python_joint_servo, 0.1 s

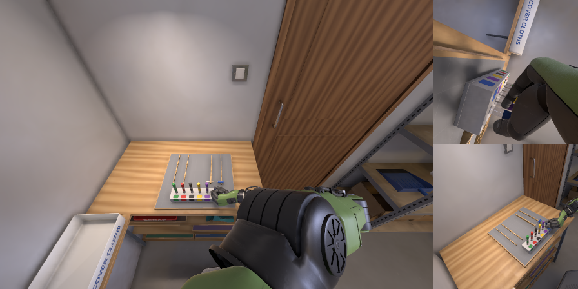R joints -43 45 99 24 -44, 339 -344 76, 90 -24 -37, 26 97 0, 11, tips 15 27 125, 15 63 126, 6 44 72, -10 40 64. Torso joints 800. Base. Head -51 44. Camera 102 -64 759, 45 -56 -69, -78 -63 0
arm.servo_j([-0.756, 0.791, 1.733, 0.417, -0.764])
arm.gripper.move(0.011)
arm.move_thumb(0.015, 0.027, 0.125)
arm.move_index(0.015, 0.063, 0.126)
arm.move_middle(0.006, 0.044, 0.072)
arm.move_ring(-0.010, 0.040, 0.064)
torso.move(0.800)
base.move(0.000, 0.000, 0.000)
head.move(-0.888, 0.768)

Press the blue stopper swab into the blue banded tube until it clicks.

arm.servo_j([-0.756, 0.791, 1.731, 0.419, -0.764])
arm.move_thumb(0.015, 0.028, 0.125)
arm.move_index(0.015, 0.065, 0.126)
arm.move_middle(0.006, 0.044, 0.074)
arm.move_ring(-0.010, 0.040, 0.066)
